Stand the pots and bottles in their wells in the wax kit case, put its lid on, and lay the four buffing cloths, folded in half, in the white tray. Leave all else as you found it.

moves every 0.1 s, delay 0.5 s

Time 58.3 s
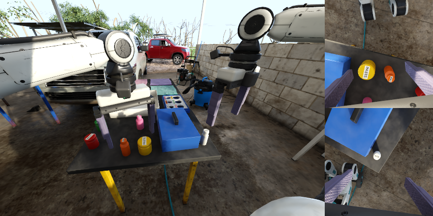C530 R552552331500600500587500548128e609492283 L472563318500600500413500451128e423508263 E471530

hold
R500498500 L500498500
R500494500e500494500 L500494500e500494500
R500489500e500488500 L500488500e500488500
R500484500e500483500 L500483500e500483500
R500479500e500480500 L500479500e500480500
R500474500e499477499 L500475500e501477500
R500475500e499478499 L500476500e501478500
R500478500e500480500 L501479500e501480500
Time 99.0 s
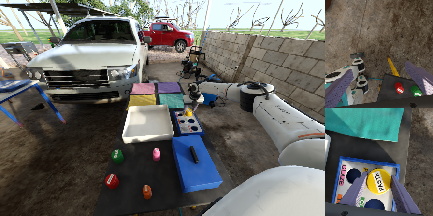C537 R547629414498596527600500510055e575542328 L397557246500600500452500588128e371523184 E471537

hold
hold
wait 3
R500494500
R500486500
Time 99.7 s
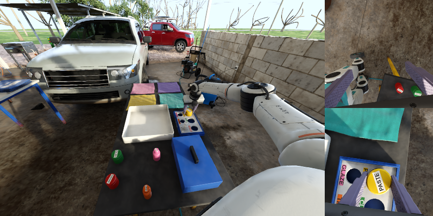C537 R547629414497596527600500510070e575542328 L397557246500600500452500588128e371523184 E471537

R500478500
R499472498
R497466494
R494464489
R486473483499499500500
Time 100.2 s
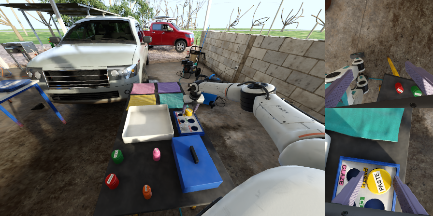C537 R547627414498596527600500510070e576541328 L397557246500600500452500588128e371523184 E471537

R478485478497498500500
R471494476497497499500
R467499474497497499500
R465501473497497499500
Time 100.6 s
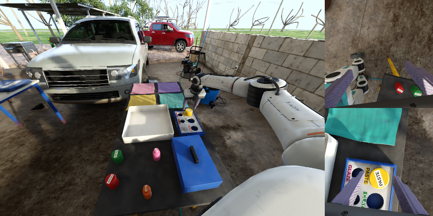C537 R546612411497596528600500510070e581534327 L397557246500600500452500588128e371523184 E471537

R465500473497497500500
R465500472497497500500
R466500472497497500500e487496505
R466501473497497499500e486494504
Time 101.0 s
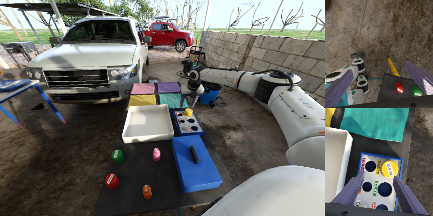C537 R536608402497597525599499513070e582532326 L397557246500600500452500588128e371523184 E471537

R466500473497496499500
R465500473497497500500
R466501473497497500500
R466501473497497499500
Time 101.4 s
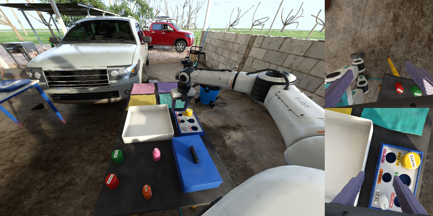C537 R521608390497598521598499517070e578531328 L397557246500600500452500588128e371523184 E471537

R466500473497497499500
R465500472497497500500e476498504
R465500473497497500500e474495503
R466500473497497500500
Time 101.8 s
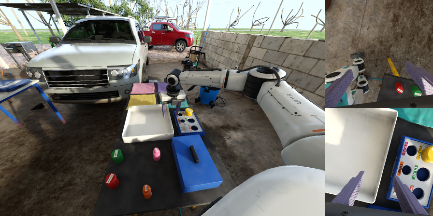C537 R506607378497599517598499522070e571530330 L397556246500600500452500588128e371523184 E471537

R466500473497497500500
R466500473497497500500
R466500473497497499500
R466500473498497499500
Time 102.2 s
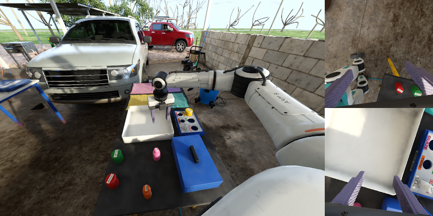C537 R490608366498599513596499527070e560529332 L397556246500600500452500588128e371523184 E471537

R466500473498497500500e470498496
R466500473497497500500
R466500473497497500500
R465500473497497500500
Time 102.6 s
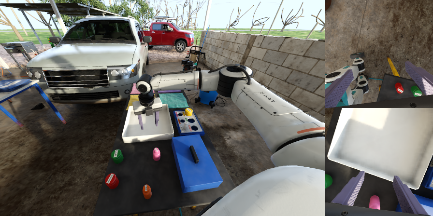C537 R473607353499600508595499532070e547530332 L397556246500600500452500588128e371523184 E471537

R466501473498497500500
R467503474498497499500
R470506476498497499500e467503486
R476512483
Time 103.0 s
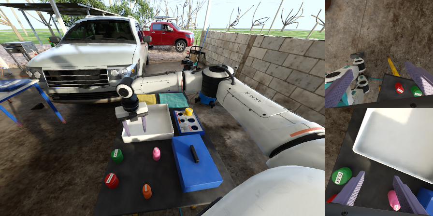C537 R460606342499600504594499535070e533529329 L397555246500600500452500588128e371522184 E471537

R484518490
R491519495
R495515497
R498508499
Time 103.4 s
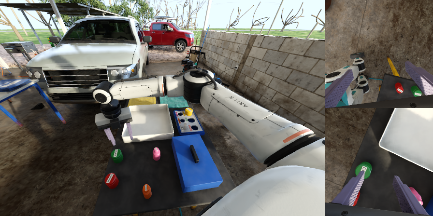C537 R446608330501600501592499539070e518531324 L397555246500600500452500588128e371522184 E471537

R499502500
hold
R500500500
hold
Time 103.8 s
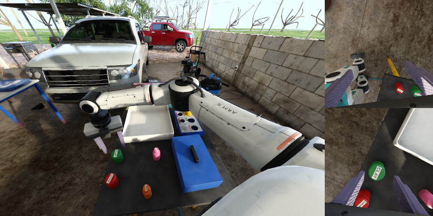C537 R439615326501600500592499540070e513536321 L397556246500600500452500588128e371522184 E471537

R500503500
R500506500499500500497
R500510500
R500512500
R500516499
R499518499501500500497
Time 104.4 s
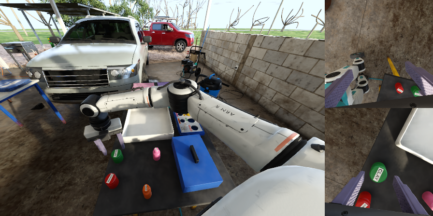C537 R439616326500600500592500540070e513536321 L397556246500600500452500588128e371522184 E471537

R500517500
R500513500
R499510500
R499507500
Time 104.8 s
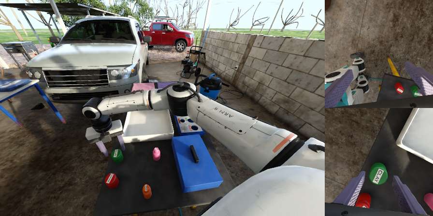C537 R439621326500600499592500540067e512540320 L397556246500600500452500588128e371522184 E471537

R500504500
hold
hold
hold
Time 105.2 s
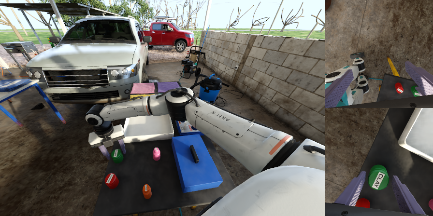C537 R439628326500600500592500540064e511543319 L397556246500600500452500588128e371522184 E471537

R500499500500500500493
hold
R500500500
R500500500500500500493
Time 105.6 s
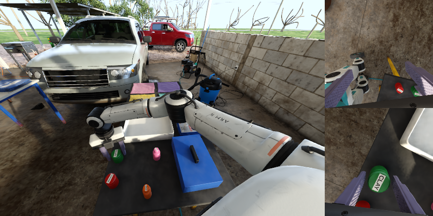C537 R439629326500600500592500540064e511544319 L397556246500600500452500588128e371522184 E471537

R500500500500500500493
R500500500500500500493
R500500500500500500493
hold
hold
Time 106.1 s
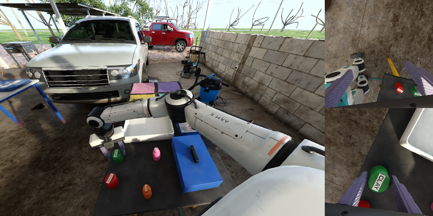C537 R439629326500600500592500540054e511544319 L397556246500600500452500588128e371522184 E471537

R500500500500500500493
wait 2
R500494500
R500486500e503489502
R500477500e504484503
R501471501e503483503
R505465503499500500500e508481506
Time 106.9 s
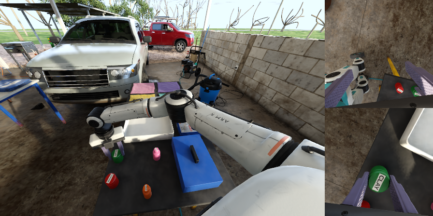C537 R439629326500600500592500540048e511544319 L397556246500600500452500588128e371522184 E471537

R510461506e514479509
R516463509e519481510
R520469512e522483510
R527482516500502500500e527487511
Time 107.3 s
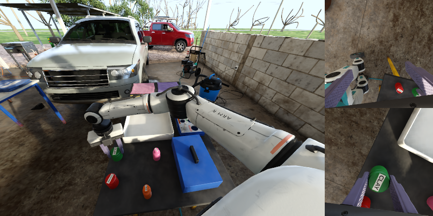C537 R439621326500600500591500540048e512539320 L397557246500600500452500588128e371523184 E471537

R533492520500503500500
R536498522500503499500
R537499523500503499500
R538501523500503499500
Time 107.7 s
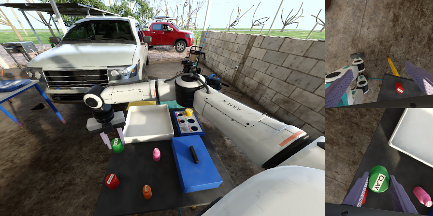C537 R445606330500600500591500540048e520531325 L397557246500600500452500588128e371523184 E471537

R537500523500503500500
R537500523500503500500e534497504
R537500523499504500500
R537500523500504499500
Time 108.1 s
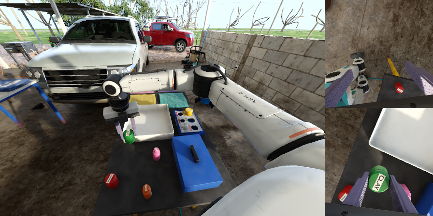C537 R461602339500600500593500536048e535528330 L397555246500600500452500588128e371522184 E471537

R537500523500503499500
R537499524500503499500
R537500523500503500500
R537500523500503500500e527498496
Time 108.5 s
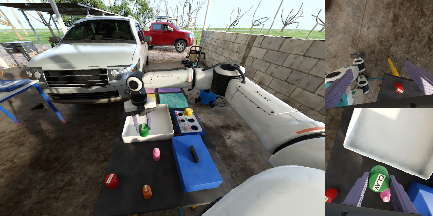C537 R477603349499600500595501531048e550528332 L397556246500600500452500588128e371523184 E471537

R537500523500503500500
R537499523500504499500
R537500523500504499500
R536500524501503500500
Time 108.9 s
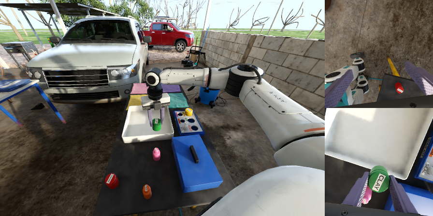C537 R493603360500600499596500527048e563529331 L397556246500600500452500588128e371523184 E471537

R537500524501503500500
R537499523500503500500e513499496
R537499523500503499500e512498495
R537499523501504499500e511501496
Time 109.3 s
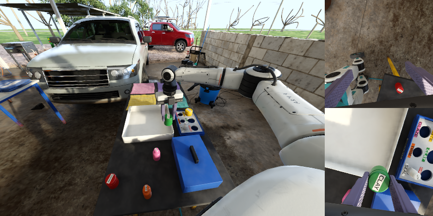C537 R510603370500600499598500521048e572530329 L397556246500600500452500588128e371523184 E471537

R537500523500504500500e508502497
R537502523500503500500e505502498
R535504522501503499500e503503499
R529513518e500505500
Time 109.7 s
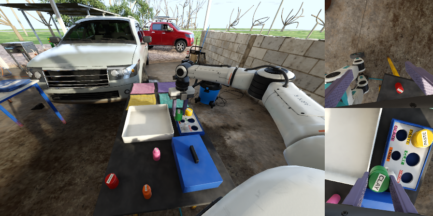C537 R526603380500600499599500517048e579530327 L397556246500600500452500588128e371522184 E471537

R522523514500501500500
R514528509
R507528504
R503523502
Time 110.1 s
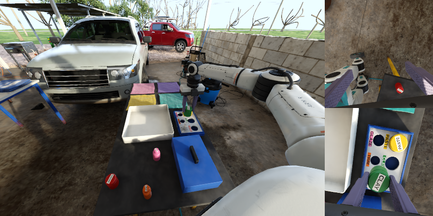C537 R542605390500600500599500512048e581532327 L397557246500600500452500588128e371523184 E471537

R501516501
R500508500
hold
hold
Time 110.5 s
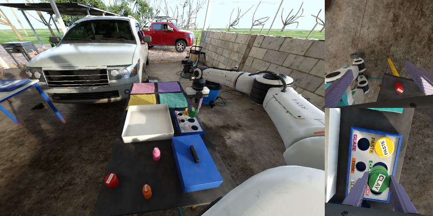C537 R549615394500600499599500511048e580535327 L397555246500600500452500588128e371522184 E471537

hold
hold
R500501500
R500503500
